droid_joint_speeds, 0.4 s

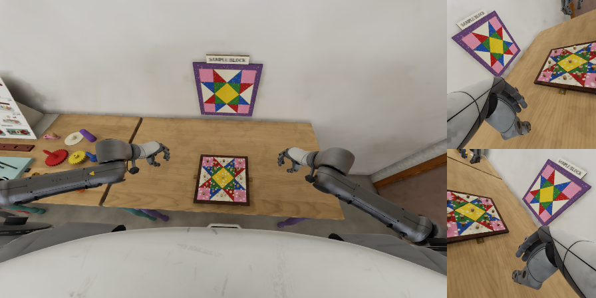R joints -1 60 -36 134 30 -54 25, 438 -272 935, 0 0 -100, 83 56 0, 27, tips 15 29 134, 26 72 136, 7 73 135, -11 43 71. L joints 13 78 -57 129 25 -34 40, 448 306 933, 0 -1 -100, -81 59 0, 27, tips 15 -29 135, 26 -72 136, 7 -72 135, -11 -44 71. Torso joints 873. Base. Head 2 57. Camera 123 3 1558, 54 2 -84, 4 -100 0

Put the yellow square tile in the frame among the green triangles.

done
